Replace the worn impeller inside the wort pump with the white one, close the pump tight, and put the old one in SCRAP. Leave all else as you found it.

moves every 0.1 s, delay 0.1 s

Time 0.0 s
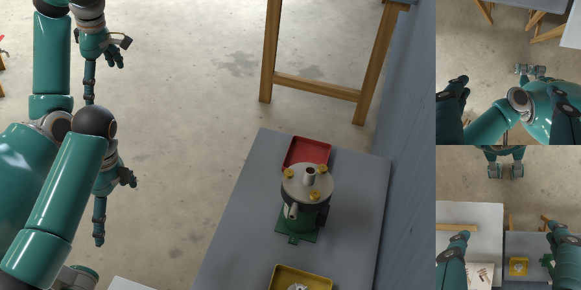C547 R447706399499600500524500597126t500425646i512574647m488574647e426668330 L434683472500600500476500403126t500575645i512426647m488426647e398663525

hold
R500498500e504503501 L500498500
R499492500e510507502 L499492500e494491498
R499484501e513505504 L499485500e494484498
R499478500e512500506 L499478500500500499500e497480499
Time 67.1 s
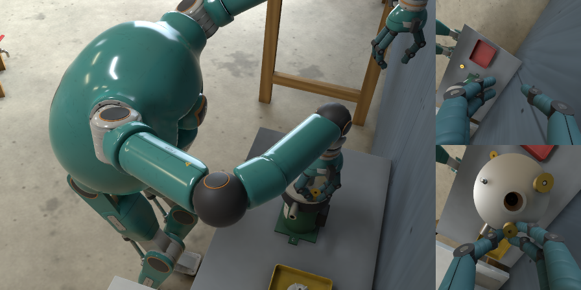C547 R555729427500600499598500520010t500486644i512520647m488507644e500669377 L605682494500600500598500519041t500530645i512471646m488471646e555646544

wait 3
R500499502500501500500t500517492i500477491
Rt500507497i500490497m500499500
Rt500499500i500501500m500501500
Rt500498500i500502500m500502500
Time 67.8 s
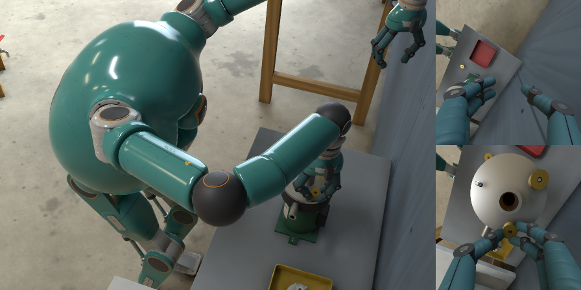C547 R555729427500600499598500519012t500485644i512520647m488508644e500669377 L605682494500600500598500519041t500530645i512471646m488471646e555646544

R500500502t500497500i500503500m500503500
Rt500497500i500503500m500504500
R501499504t500493500i500505499m500513501
R501497506t500494501i500502500m500517503
R501496507501500499500t500495501i500500499m500519503
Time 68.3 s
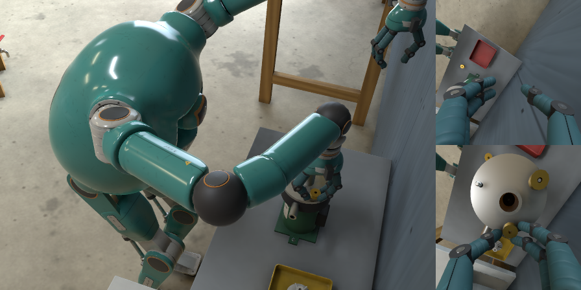C547 R555729428500600499598500518023t500479644i512525647m488514644e501669377 L605682494500600500598500519041t500530645i512471646m488471646e555646544

R501497504i500498500m500509502
Rm500501501
R500500500m500497500
hold
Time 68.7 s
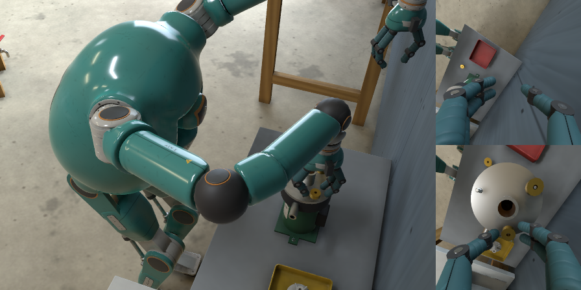C547 R556728429501600500598499519032t500476645i512524647m488526647e501668378 L605682494500600500598500519041t500530645i512471646m488471646e555646544

hold
R506501507500523500500
R511502512500543500500
R511501505500532500500e507496508
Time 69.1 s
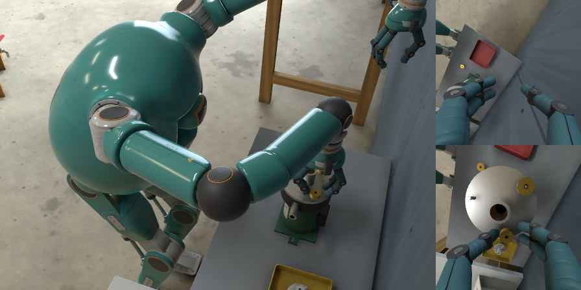C547 R557728431500600500600500496031t500476645i512523647m488524647e502668379 L605682494500600500598500519041t500530645i512471646m488471646e555646544

R507501494500508500500
R501500492500478500500
R497500495500453500500
R498501493499442500500e497505495
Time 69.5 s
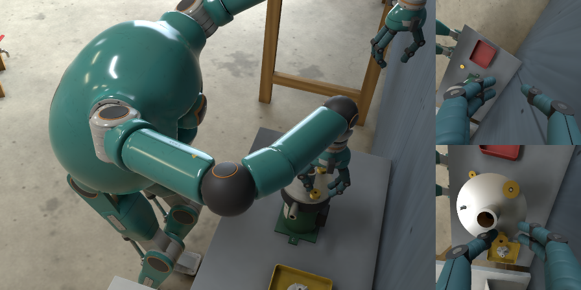C547 R559728431500600500600500500034t500473646i512523647m488524647e504668381 L605682495500600500598500519041t500530645i512471646m488471646e555646544

R503501495499440500500t500504499e500503499
R507500499499440500500t500506499
R509500506500443500500t500508498
R510500503500464500500t500510498
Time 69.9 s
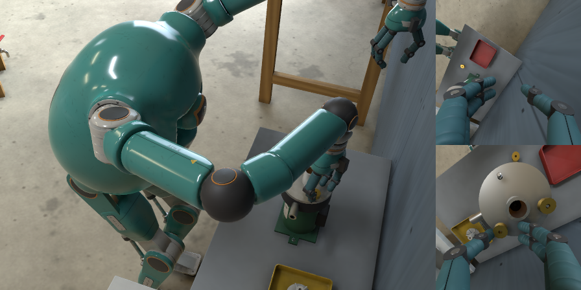C547 R559728430500600500565500576038t500468647i512523647m488524647e504670380 L605682494500600500598500518041t500530645i512471646m488471646e555646544

R511499497500489499500t500513498
R504500490500516499500t500511498
R496502486500537499500t500507498e491495492
R490502487500546500500t500499500e488493490
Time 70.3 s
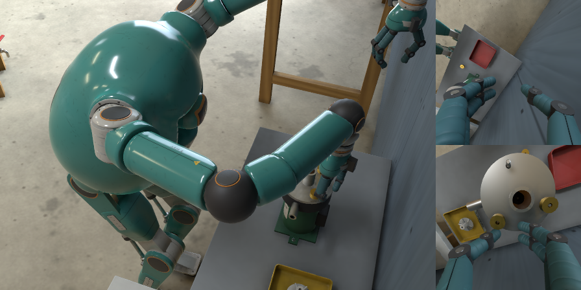C547 R562728428500600500563500577027t500480645i512523647m488524647e505672381 L605682494500600500598500519041t500530645i512471646m488471646e555646544

R487500491501548500500t500495501e488494490
R487500497501547499500e490495492
R488500502500548499500e493494495
R491500506500547500500e498495500
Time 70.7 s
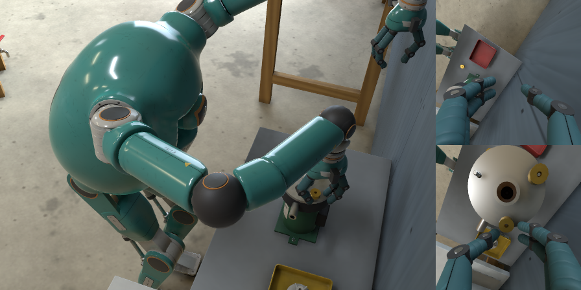C547 R557729425501600500598499517030t500476645i512523647m488524647e500669377 L605682494500600500598500519041t500530645i512471646m488471646e555646544

R494500508501548500500e501494502
R499500509501548500500e504494505
R503500508500545500500e505495506
R503500504500528500500e504498504
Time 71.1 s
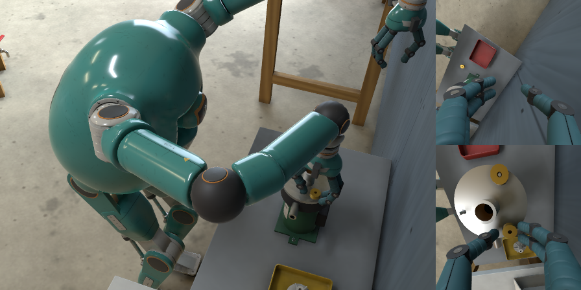C547 R555729428500600500586500448031t500476645i512523647m488524647e500667377 L605682494500600500598500519041t500530645i512471646m488471646e554646544

R501500501500510500500e501499501
hold
hold
Rt500504500i500495500m500496500
Rt500511500i500488500m500488500
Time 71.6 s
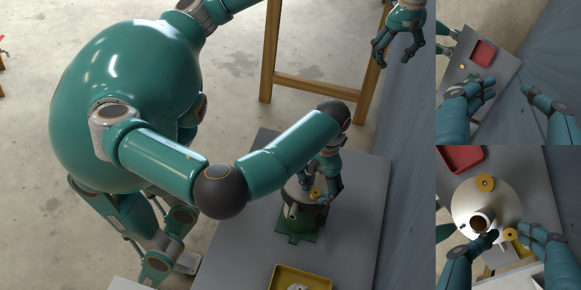C547 R555729429500600500576500435031t500476645i512523647m488524647e501666379 L605682494500600500598500519041t500530645i512471646m488471646e555645544

R499500500t500506500i500495500m500494500
Rt500506498i500494498m500495498
Rt500513494i500489495m500490496
Rt500520490i500482492m500483493
